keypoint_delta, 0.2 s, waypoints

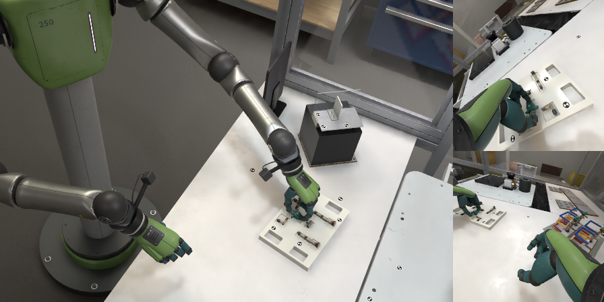R -54 1120 650, 27 91 33, 79 -1 -61, 31, tips 15 15 124, 15 78 125, 6 43 74, -10 40 66, -21 39 59. L 271 1204 810, -6 100 -7, -80 0 60, 19, tips 15 -23 124, 15 -71 125, 6 -43 66, -9 -40 59, -21 -40 53. Camera 1241, 5 76 65, 100 -6 0

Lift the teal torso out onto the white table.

R500500500496500503504500497t500500500i500500500r500500500l500500500 L498492499511500492487500509t501483496i502517496m500500498r500500499l500500499
